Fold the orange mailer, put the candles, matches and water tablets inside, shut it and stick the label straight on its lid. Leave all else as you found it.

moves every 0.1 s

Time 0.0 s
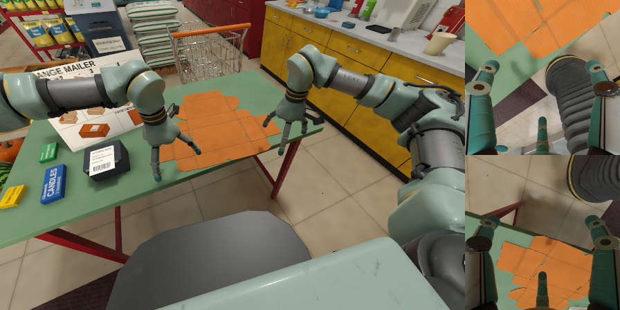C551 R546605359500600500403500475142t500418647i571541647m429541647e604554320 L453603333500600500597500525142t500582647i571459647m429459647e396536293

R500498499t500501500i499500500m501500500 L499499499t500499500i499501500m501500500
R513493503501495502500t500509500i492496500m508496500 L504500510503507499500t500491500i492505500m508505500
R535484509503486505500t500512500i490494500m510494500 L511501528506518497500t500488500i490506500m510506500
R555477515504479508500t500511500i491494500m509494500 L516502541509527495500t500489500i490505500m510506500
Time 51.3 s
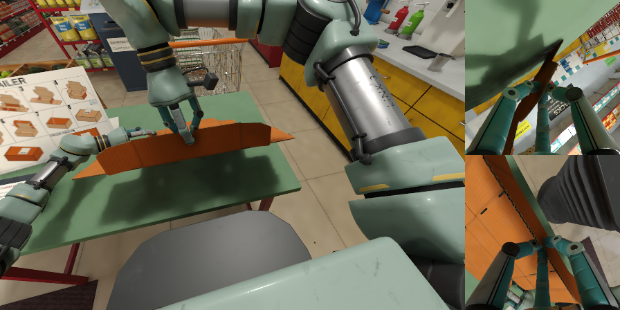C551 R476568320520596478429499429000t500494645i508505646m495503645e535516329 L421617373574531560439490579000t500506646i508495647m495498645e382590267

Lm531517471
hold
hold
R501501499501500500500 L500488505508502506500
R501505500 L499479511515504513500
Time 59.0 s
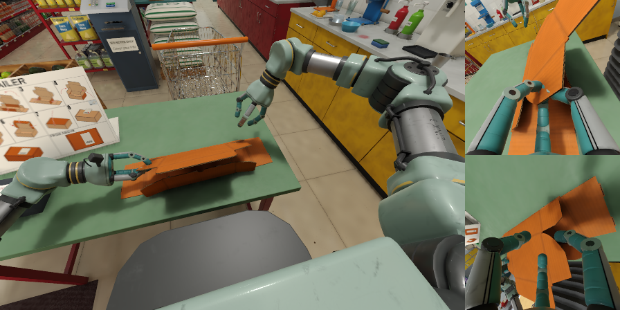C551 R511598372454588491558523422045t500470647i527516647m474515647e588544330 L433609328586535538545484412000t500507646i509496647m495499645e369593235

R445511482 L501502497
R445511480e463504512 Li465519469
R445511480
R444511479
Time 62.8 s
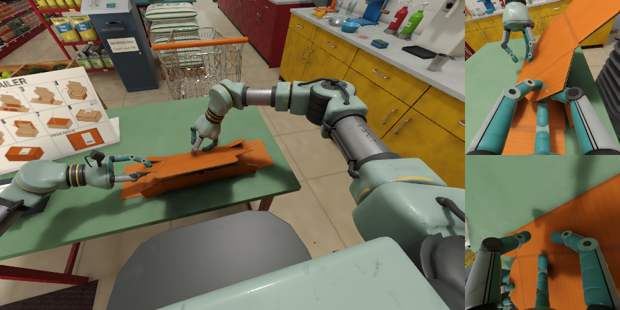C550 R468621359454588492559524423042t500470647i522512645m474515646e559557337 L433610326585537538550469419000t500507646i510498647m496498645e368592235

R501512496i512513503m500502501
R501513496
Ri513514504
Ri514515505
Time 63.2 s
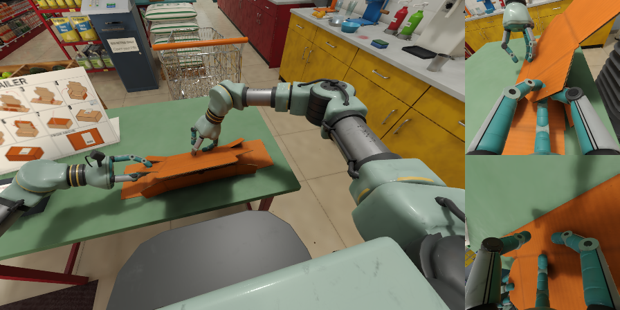C550 R468621359454588492559524423042t500470647i522512645m473516646e559557337 L433610326585537538550469419000t500507646i510498647m496498645e368592235

R501513496i515515505
Ri516516505
Ri517516505
Ri518517505m501501502
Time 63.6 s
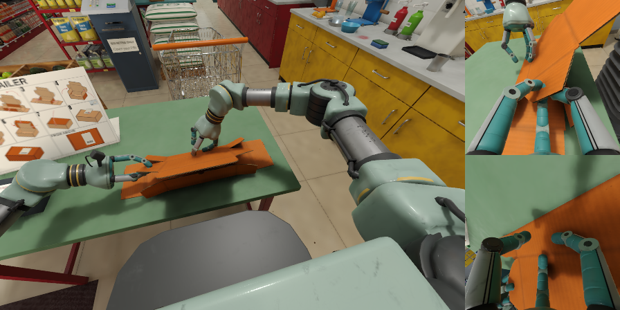C550 R468621359454588492559524423042t500470647i522513645m473516646e559557337 L433610326585537538550469419000t500507646i510498647m496498645e368592235

Ri519517505m501500502
Ri520517505
Ri521518505
R501514497m501499501
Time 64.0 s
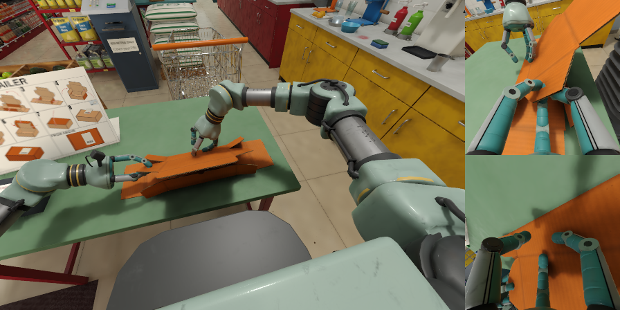C550 R467621359454588492559524423042t500470647i523513645m474517647e559557337 L433610326585537538550469419000t500507646i510498647m496498645e368592235

R501516497i522519505
R501517497m500498500
Ri523519504m500497500
R501517496i524519504 L500499501
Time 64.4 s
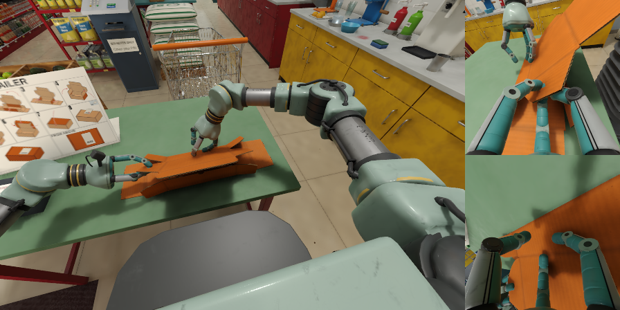C550 R467621359454588492559524423043t500470647i522514645m474518647e559558337 L433610326585537538550469419000t500506646i510498647m496498645e368592236

R501517496i526519505m501496500
hold
R501518497i527520505m501495500
Ri528521504m501495499
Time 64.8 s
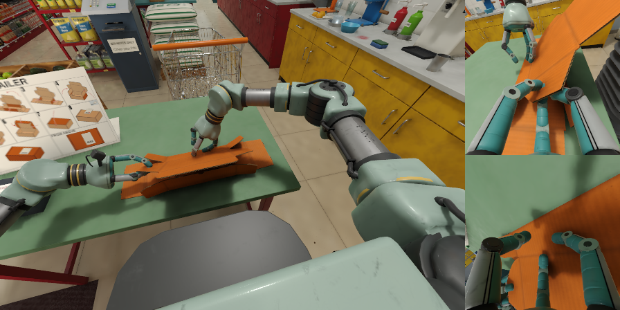C550 R467621359454589492560524423043t500470647i522513645m474518647e558558338 L433610327585537538550469419000t500506646i510498647m496498645e368592236

Ri529521504m501494499
Ri530521504
Ri530522504m501499500 L500499500
R502516494i530524504m500502500
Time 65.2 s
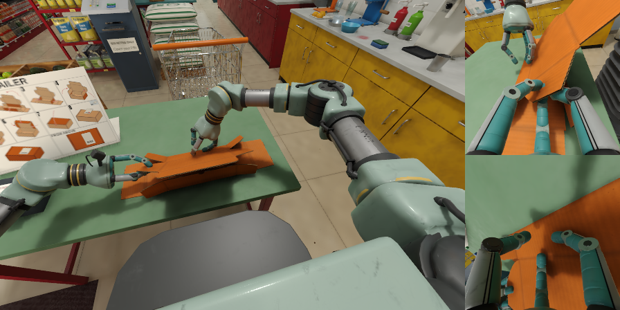C550 R467622359455589492559524423041t500470647i523512645m474512646e558558337 L433610326585537538550469419000t500507646i510498647m496498645e369592236

hold
R503517494i530525503
Ri531526503
R502517495498500501500i531527503m500501500
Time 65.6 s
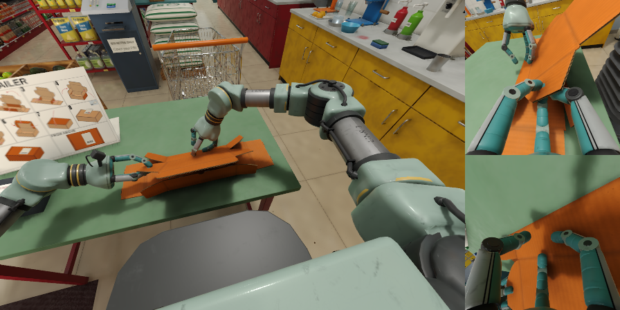C550 R467622359455589493559524423041t500470647i523511645m474514646e558558337 L433610326585537538550469419000t500507646i510498647m496498645e368592236

R502517495
Ri532528503
Ri532528503
Ri532529503
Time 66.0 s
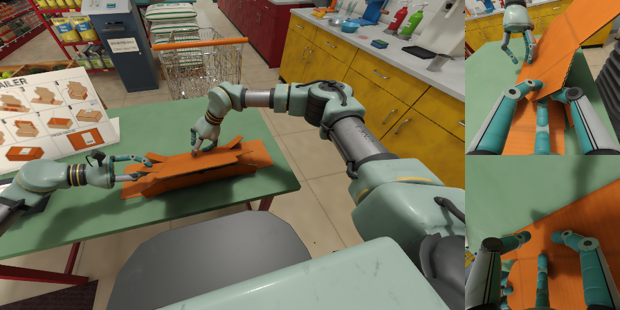C550 R467622359454589493559525423041t500470647i523512645m474515646e558558337 L433610326585537538550469419000t500507646i510498647m496498645e368592236

Ri533529502
hold
Ri533530502
R503518494i533530502
hold
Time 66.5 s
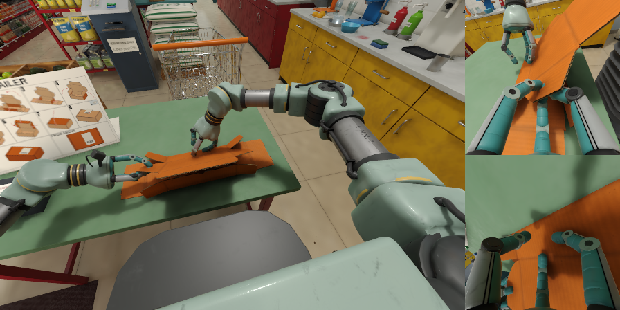C550 R467622359454589493560525424042t500470647i523513645m474515646e558558337 L433610326585537538550469419000t500507646i510498647m496498645e368592236

hold
hold
R503519494i533530502
Ri534531502
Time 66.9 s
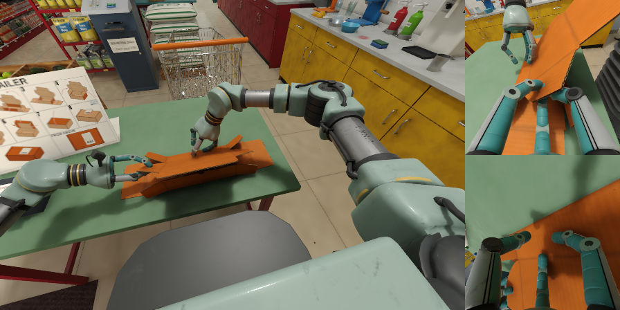C550 R467623359454589493560525424042t500470647i523512644m474515646e558558337 L433610326585537538550469419000t500507646i510498647m496498645e368592236

R503518494
R503518494
hold
hold
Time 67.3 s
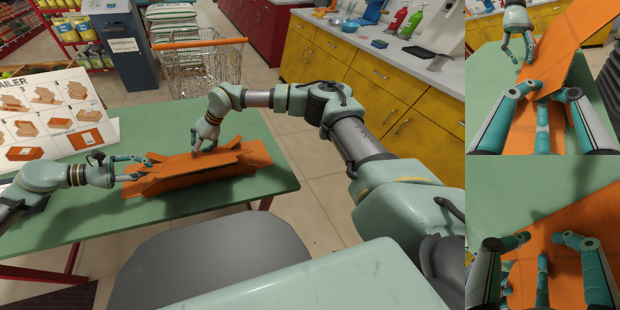C550 R467623359454589493560525424042t500470647i523513644m474515646e558558337 L433610326585537538550469419000t500507646i510498647m496498645e368592236

Ri534531502
R503519494
Ri534532502
R503518494
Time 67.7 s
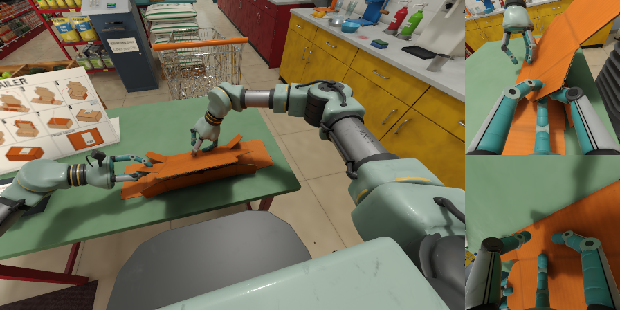C550 R467623359454589493560525424042t500470647i522513644m474515646e558558337 L433610326585537538550469419000t500506646i510498647m496498645e368592236

hold
hold
hold
R503519494i535531502
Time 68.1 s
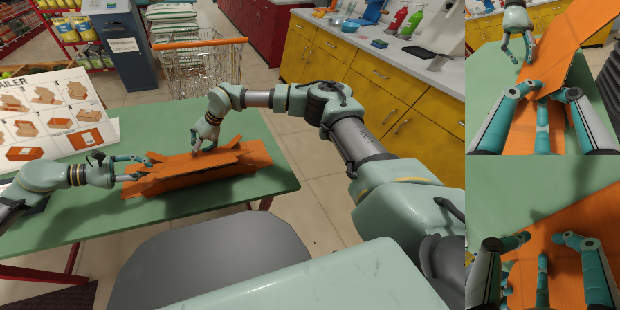C550 R467623359454589493560525424042t500470647i523513644m474515646e558558337 L433610326585537538550469419000t500506646i510498647m496498645e369592236

hold
hold
R503518493
hold
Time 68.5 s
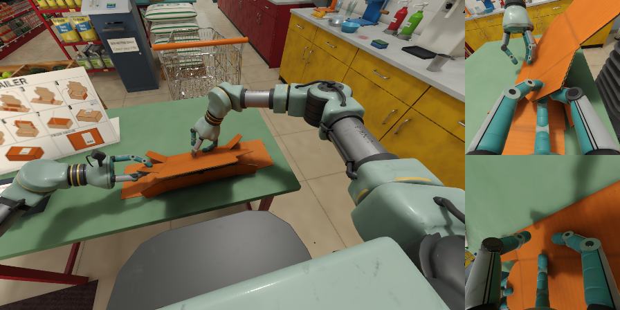C550 R467623359454589493560525424042t500470647i522513644m474515646e558558337 L433610326585537538550469419000t500506646i510498647m496498645e368592236

hold
hold
hold
Ri535530502
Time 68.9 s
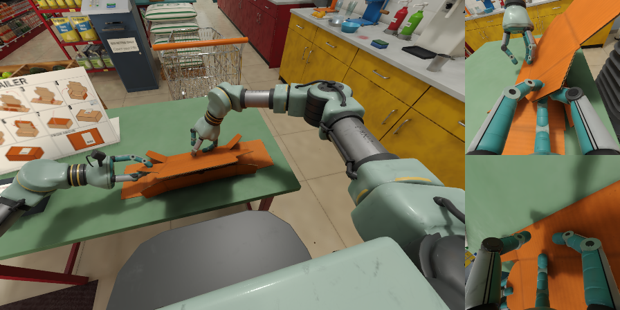C550 R467623359454589493560525424042t500470647i523514644m474515646e558558337 L433610326585537538550469419000t500506646i510498647m496498645e369592236

R504519494
hold
hold
R503518494i535530503
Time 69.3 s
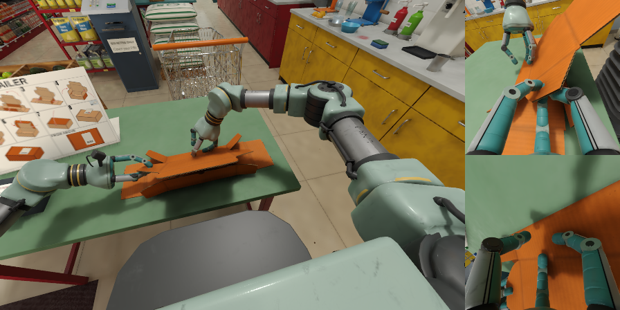C550 R467623359454589493560525424042t500470647i522513644m474515646e558558337 L433610326585537538550469419000t500506646i510498647m496498645e369592236

hold
hold
Ri535529503
hold
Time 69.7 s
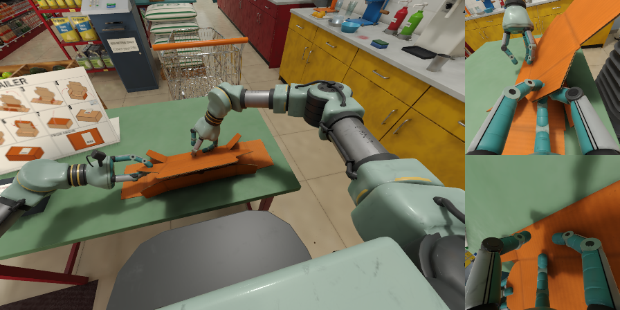C550 R467623359455589493560525424042t500470647i522514644m474515646e558558337 L433610326585537538550469419000t500506646i510498647m496498645e369592236

hold
hold
R503519494
hold
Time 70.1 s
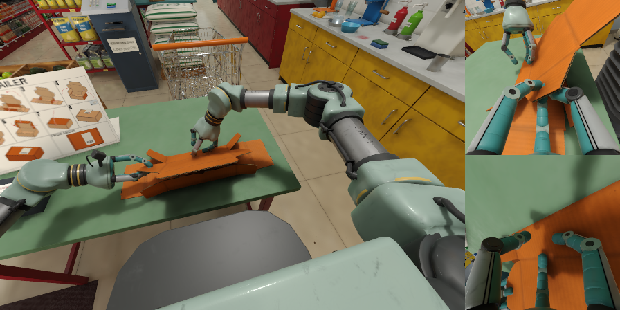C550 R467623359455589493560524423042t500470647i522514644m474515646e558558337 L433610326585537538550469419000t500506646i510498647m496498645e369592236

R503518494
Ri535528503
hold
hold
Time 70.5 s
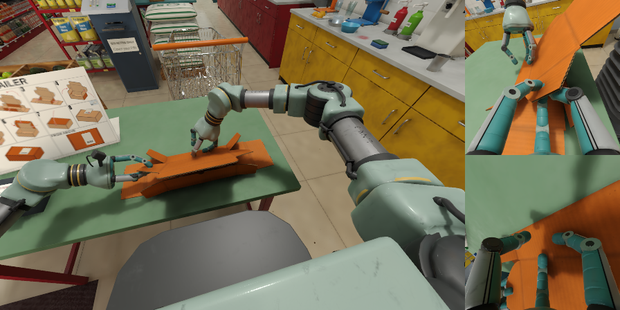C550 R467623359455589493560524423042t500470647i522514644m474515646e558558337 L433610326585537538550469419000t500506646i510498647m496498645e369592236

hold
hold
R503518494i534528503
hold
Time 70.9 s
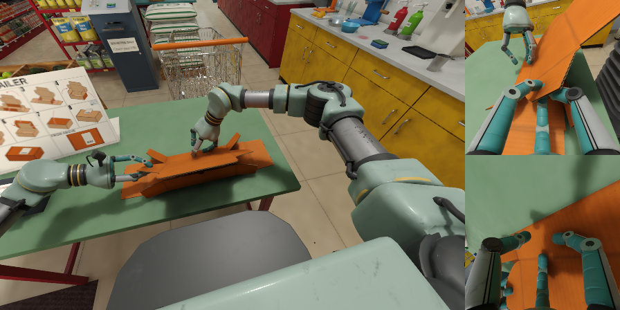C550 R467623359455589493560524423042t500470647i522514644m474515646e558558337 L433610326585537538550469419000t500506646i510498647m496498645e369592236

hold
Ri534527504
R503518494
hold
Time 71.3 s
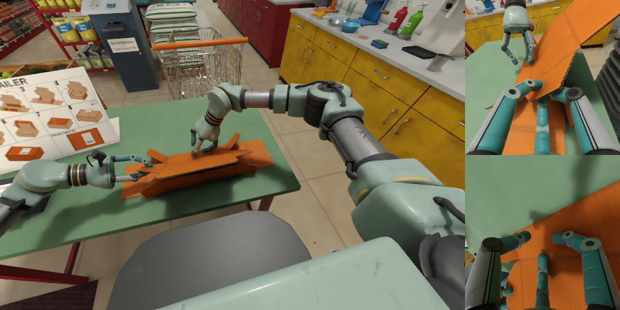C550 R467623359455589493560524423042t500470647i522513644m474515646e558558337 L433610326585537538550469419000t500506645i510498647m496498645e368592236

hold
hold
R503519494
hold
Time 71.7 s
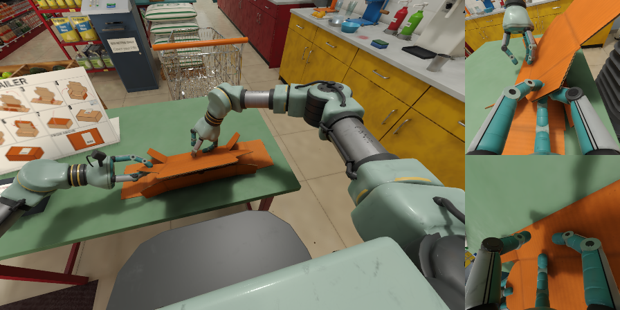C550 R467623359455589493560524423042t500470647i522513644m474515646e558558337 L433610326585537538550469419000t500506645i510498647m496498645e368592236

R503518494
Ri534526504
hold
hold
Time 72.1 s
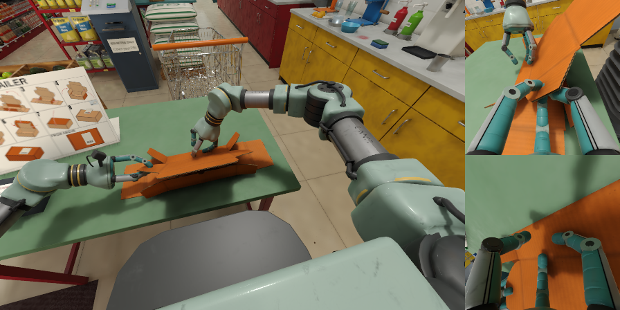C550 R467623359455589493560524423042t500470647i522513644m474515646e558558337 L433610326585537538550469419000t500506645i510498647m496498645e368592236

hold
hold
R503516495
R504514495
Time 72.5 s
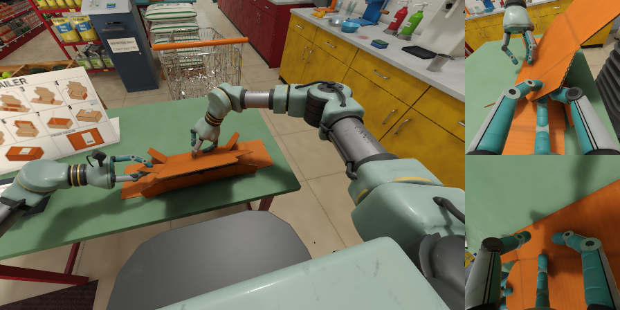C550 R467623359455589493560524423042t500470647i523513644m474515646e558558337 L433610326585538538550469419000t500506645i510498647m496498645e369592236

hold
hold
R504514495
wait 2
R503503496 L499495502501500499500
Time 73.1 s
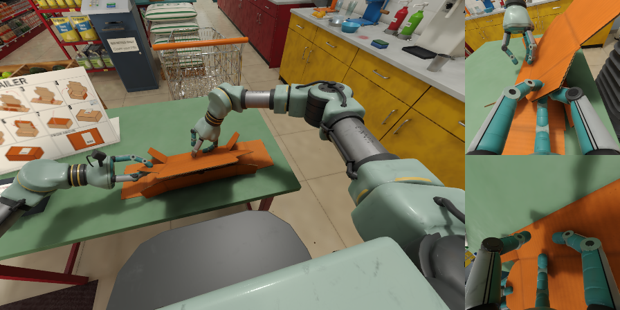C550 R467623359454589493560524423042t500470647i523513644m474515646e559558337 L434610326585537538550469419000t500506645i510498647m496498645e369592235

R503493496i532526504 L498492504502500499500
R504483497 L498489506502500498500
R502470502i494496500 L500491505502500498500
R507465511i478482499
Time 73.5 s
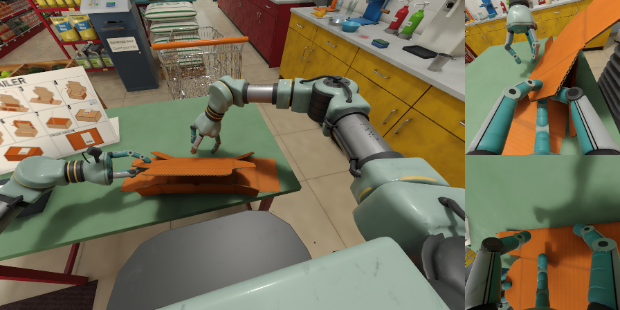C551 R468618358454589491559523423065t500470647i551535649m474515646e560555336 L433607328586534538548470418000t500506645i510498647m496497645e369592236

R515466521i476481498
R530474525500500499500i485488497 L501499499
R544483524501500497500i493494498
R554492520501500496500
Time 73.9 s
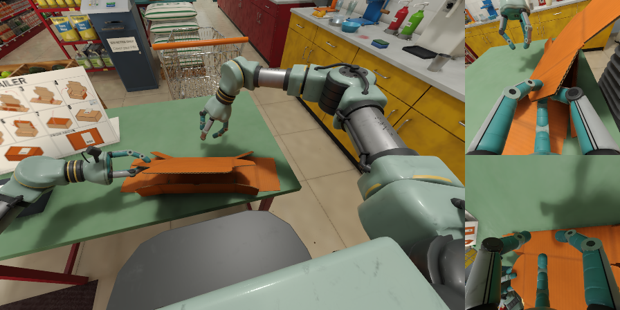C550 R477609366455589492560523423046t500470647i527516647m474515646e565549336 L433607328586533538548470418000t500506645i510498647m496497645e369592236

R557496517501499496500
R558498516500499496500
R558498516501499495500
R558498516501500495500
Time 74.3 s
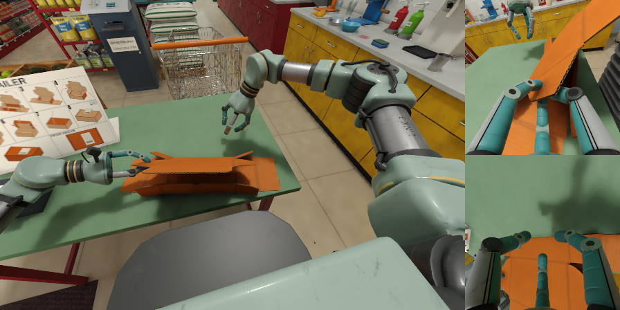C550 R501608374461592492562520424045t500470647i527516646m474515646e577547334 L433607328586534538548470418000t500506645i510498647m496497645e369592236

R558500515501500495500
R556506512501500496500
R551514506501499496500
R537530494
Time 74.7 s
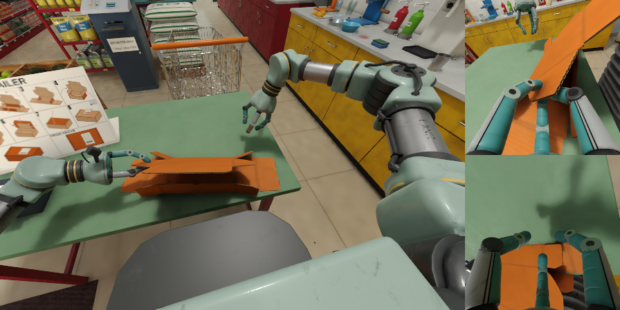C550 R521611378466594493563518424045t500470647i527516646m474515646e587546330 L432607328586534538548470418000t500506645i510498647m496497645e369592236

R522541485500500498500
R509542483
R504534488 L500498501499499500500
R501526494 L497491509494495495500
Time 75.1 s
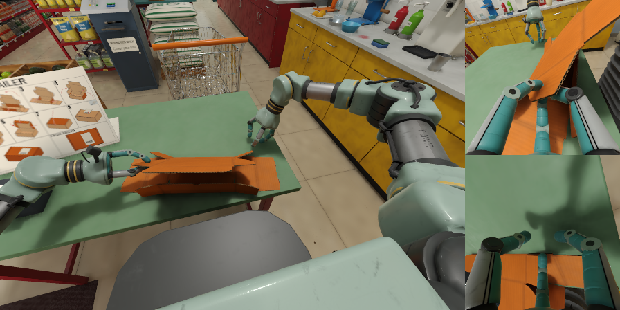C550 R525626373467594493563517424045t500470647i527516646m474515646e592553328 L432607328586534539549469418000t500506645i510498647m496497645e369592236

R500521497 L495484519488491489500
R500512499 L493480526484489485500
R500506499 L492479528483488484500
L492482529482488484500
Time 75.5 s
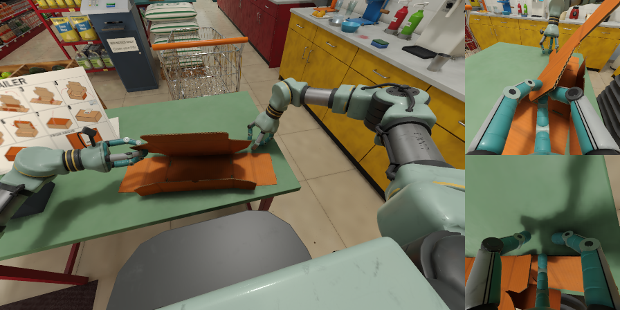C550 R525629373467594494563517424042t500470647i522513644m474515646e592556328 L430601337586527543551448432000t500506645i510498647m496498645e370592242

Ri505503503 L492486531482488484500
Ri506503504 L491490532482488484500
Ri507503504 L491492532482489484500
Ri509504505 L491492532482489484500
